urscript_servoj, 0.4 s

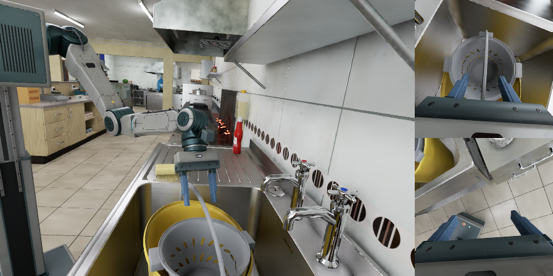R joints 45 7 72 22 -111 159, 724 -248 1082, 9 26 -96, 44 -88 -20, 110. L joints 43 9 59 22 -77 -33, 813 288 1004, 44 -22 -87, -46 -89 -1, 60. Torso joints 915. Camera 1144 -74 1283, -65 72 -24, 73 68 7
servoj([0.7787, 0.1167, 1.2637, 0.3820, -1.9392, 2.7739]) # right
rq_move(0) # right
servoj([0.7518, 0.1544, 1.0238, 0.3837, -1.3354, -0.5680]) # left
rq_move(115) # left
set_torso([0.915])

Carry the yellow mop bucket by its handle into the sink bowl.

servoj([0.7780, 0.1169, 1.2651, 0.3823, -1.9398, 2.7743]) # right
servoj([0.7358, 0.1994, 1.2474, 0.4169, -1.5338, -0.5016]) # left
